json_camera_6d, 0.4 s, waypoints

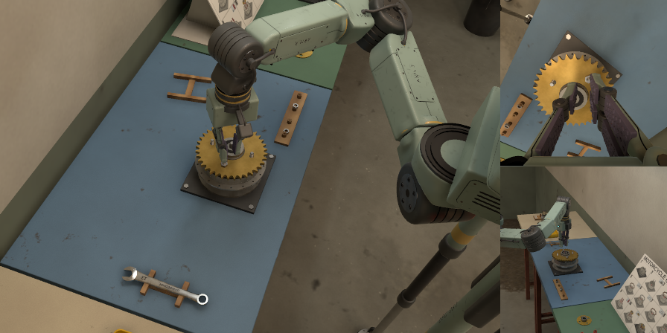R -42 -38 996, -8 61 79, -95 21 -25, 18. Base. Camera 903, 8 -61 -79
{"arm": {"position": [-0.042, -0.038, 0.996], "rotation": [0.315, 0.765, -0.561, -0.946, 0.206, -0.250], "gripper": 0.018}, "base": [0.000, 0.000, 0.000]}

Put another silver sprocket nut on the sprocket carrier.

{"arm": {"position": [0.021, -0.110, 1.060], "rotation": [0.465, 0.722, -0.513, -0.882, 0.325, -0.342], "gripper": 0.021}, "base": [0.000, 0.000, 0.000]}
